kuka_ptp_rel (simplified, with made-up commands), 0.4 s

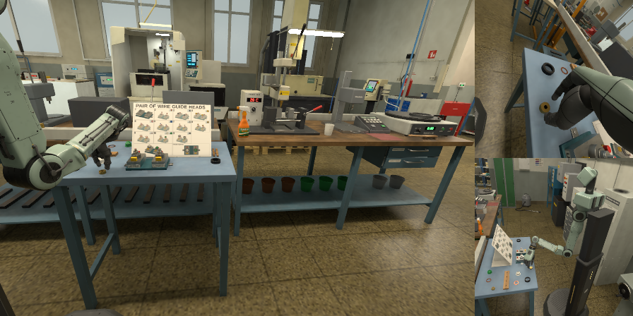R joints -42 1 111 36 -98 -65, 285 352 900, 0 0 -100, -44 90 0, 20, tips 19 28 148, 20 84 150, 8 52 90, -13 48 79. Torso joints 733. Base. Camera 221 -727 1320, 56 74 -37, 81 -58 5

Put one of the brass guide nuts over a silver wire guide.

PTP_REL {A1 -0.02, A2 -0.04, A3 -0.14, A4 -0.03, A5 0.15, A6 -0.09}
GRIP(20.7)
